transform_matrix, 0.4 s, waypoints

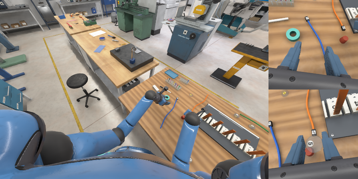R 442 -396 101, 50 -48 -72, -69 -72 0, 38. L 522 -196 139, 35 -66 -67, -88 -48 1, 52. Base. Head 8 52. Camera 105 11 766, 62 8 -78, 14 -99 0
right matrix: 0.524 -0.690 0.499 0.442 -0.501 -0.724 -0.475 -0.396 0.689 -0.001 -0.725 0.101; gripper: 0.038
left matrix: 0.324 -0.878 0.353 0.522 -0.584 -0.479 -0.656 -0.196 0.745 0.006 -0.667 0.139; gripper: 0.052
base: 0.000 0.000 0.000
head: 0.136 0.900

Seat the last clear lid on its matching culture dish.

right matrix: 0.528 -0.678 0.512 0.532 -0.493 -0.735 -0.465 -0.426 0.692 -0.007 -0.722 0.092; gripper: 0.035
left matrix: 0.410 -0.799 0.441 0.567 -0.546 -0.602 -0.583 -0.135 0.730 -0.002 -0.683 0.114
